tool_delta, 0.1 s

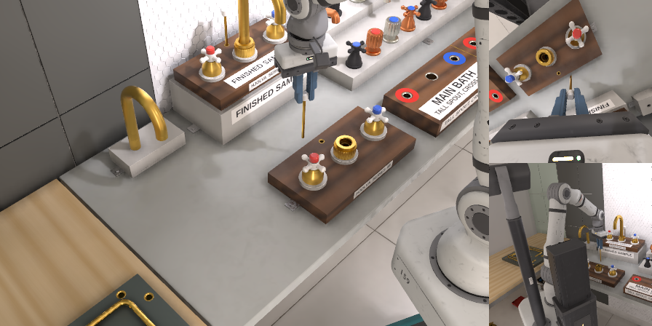R 100 731 906, 2 100 2, -95 3 -32, 15. Base. Camera 894, -2 71 70, 100 3 0

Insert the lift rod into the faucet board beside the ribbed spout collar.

R508463502501500500485 B500500500
